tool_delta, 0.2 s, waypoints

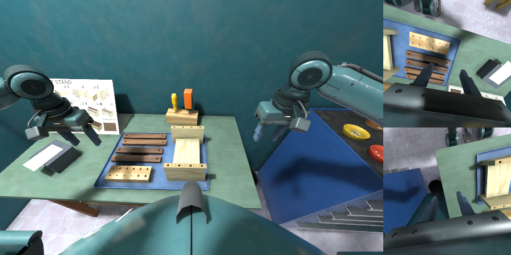R 237 311 267, 0 100 1, -100 0 -1, 46. L -353 337 269, 0 100 1, -100 0 0, 64. Base. Head 0 45. Camera 560, 0 71 71, 100 0 0

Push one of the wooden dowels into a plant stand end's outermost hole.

R500500501 L500498501500500500460 B500500500
